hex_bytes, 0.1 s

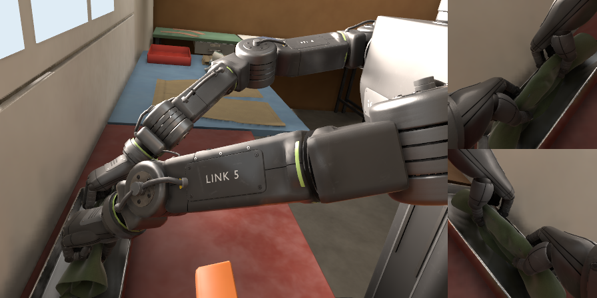R -176 391 503, -8 99 -12, -92 -12 -36, 4, tips 16 31 103, 19 51 105, 5 44 103, -8 37 47, -18 35 43. L -164 391 405, -11 99 11, 98 12 -15, 11, tips 14 -26 105, 21 -51 106, 5 -48 105, -9 -34 55, -18 -33 49. Base. Camera 425, 4 42 91, 99 -10 0

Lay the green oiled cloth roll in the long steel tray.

7F5817836800800800FF98008008008008008008008008008008008008008008007EE7ED838800800800FFF800800800800800800800800800800800800800800800800800800
